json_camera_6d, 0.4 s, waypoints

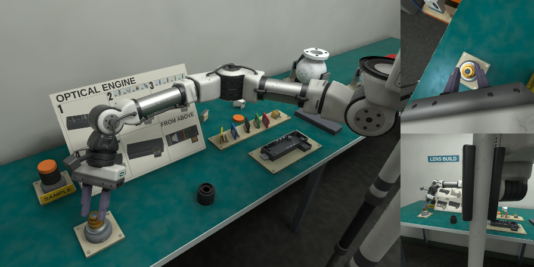R -253 188 685, -17 98 11, -97 -19 18, 33. Base. Camera 657, 5 -80 -60
{"arm": {"position": [-0.253, 0.188, 0.685], "rotation": [-0.193, 0.075, -0.978, -0.967, -0.186, 0.176], "gripper": 0.033}, "base": [0.000, 0.000, 0.000]}

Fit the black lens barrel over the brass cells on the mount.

{"arm": {"position": [-0.250, 0.175, 0.677], "rotation": [-0.116, 0.134, -0.984, -0.986, -0.133, 0.098], "gripper": 0.065}, "base": [0.000, 0.000, 0.000]}
